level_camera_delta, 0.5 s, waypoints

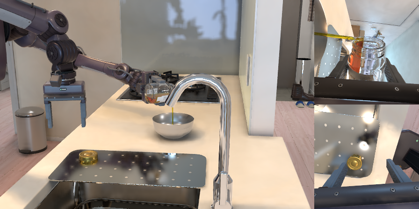R -265 359 1112, 0 100 0, -100 0 -8, 84. L 11 328 1346, 41 0 -91, 2 -100 1, 68. Camera 495, 0 26 96, 100 1 0

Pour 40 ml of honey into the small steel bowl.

R500500500 L499499500500500500477
